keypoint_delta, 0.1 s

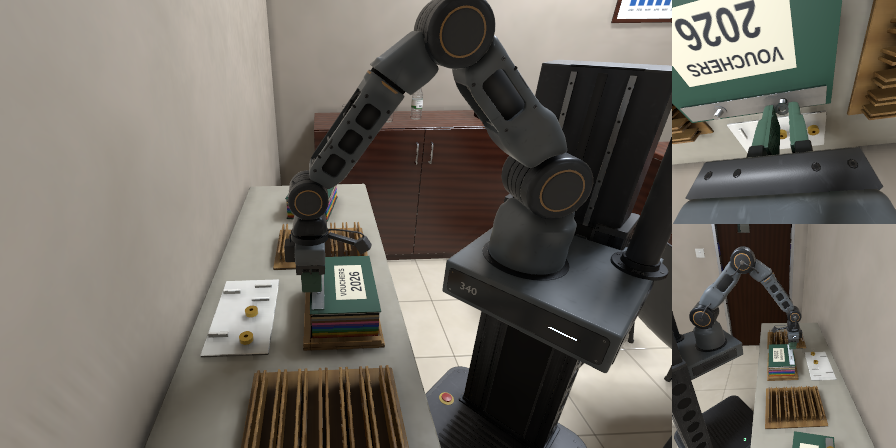R -52 459 627, -1 100 0, 4 0 -100, 15. Base. Camera 569, 0 46 89, 100 1 0

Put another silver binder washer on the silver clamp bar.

R501501500500500484499500514 B500500500
